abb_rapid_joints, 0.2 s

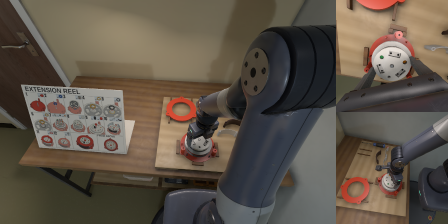R joints -8 26 116 0 38 -21, 376 47 883, 0 0 -100, 49 -87 0, 96. Torso joints 491. Base. Camera 16 159 1511, 62 5 -78, 7 -100 0
MoveAbsJ [-8.3,25.8,115.6,0.2,38.4,-21.1], vmax, fine, tool0;
g_MoveTo 96.4;
Set_torso [491.3];
Set_base [0.0,0.0,0.0];

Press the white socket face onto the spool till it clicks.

MoveAbsJ [-8.2,24.8,115.4,0.2,39.6,-21.4], vmax, fine, tool0;
g_MoveTo 86.7;
Set_base [-0.1,0.0,0.0];
